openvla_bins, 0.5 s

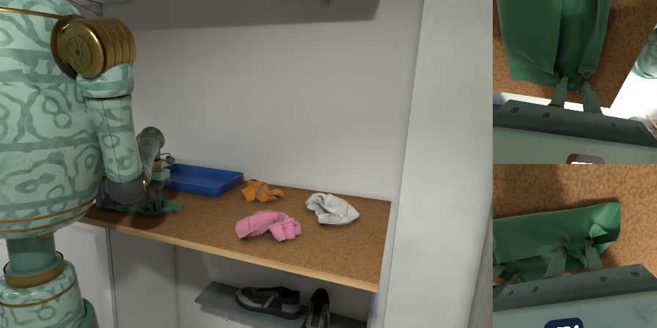R -302 132 1162, -2 97 25, 93 11 -34, 35. L -472 124 1193, -1 97 25, -44 22 -87, 27. Base. Camera 440, 1 -97 -25

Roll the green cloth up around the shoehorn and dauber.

128 128 128 128 128 128 57 128 128 128 128 128 128 39 128 128 128
